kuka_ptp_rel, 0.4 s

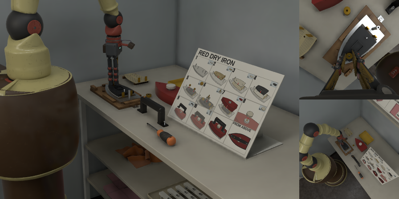R joints -5 8 43 107 0 22 -121, 459 36 70, 0 0 -100, -82 -58 0, 22. Torso joints 252. Base. Camera -667 -1412 701, 63 68 -37, 74 -68 1

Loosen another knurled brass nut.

PTP_REL {A1 -0.17, A2 -0.24, A3 0.11, A4 0.22, A5 -0.62, A6 -0.39, A7 -33.29}
GRIP(36.7)
